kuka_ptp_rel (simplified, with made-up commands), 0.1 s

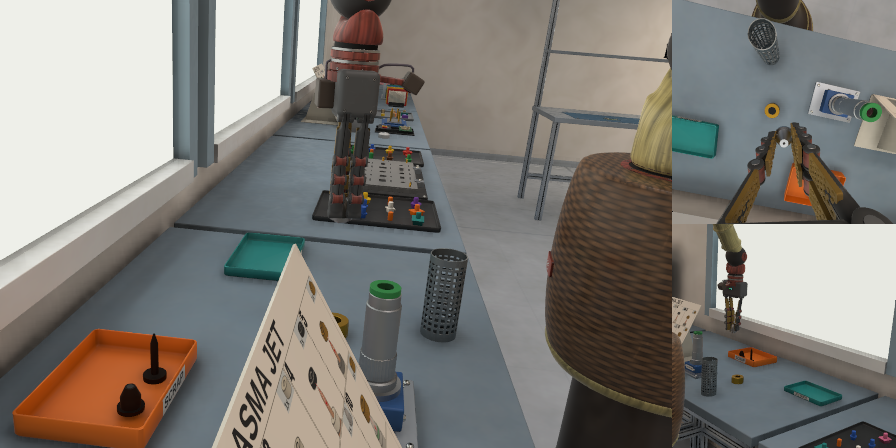R joints -27 14 35 92 -1 39 3, 522 246 233, 0 -1 -100, -42 91 -1, 22. Torso joints 347. Camera 349 1022 460, 21 -92 -31, -97 -25 8

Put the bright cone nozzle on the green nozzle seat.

PTP_REL {A1 -2.97, A2 -0.44, A3 -0.10, A4 0.28, A5 -0.14, A6 0.23, A7 -3.10}
GRIP(0.0)
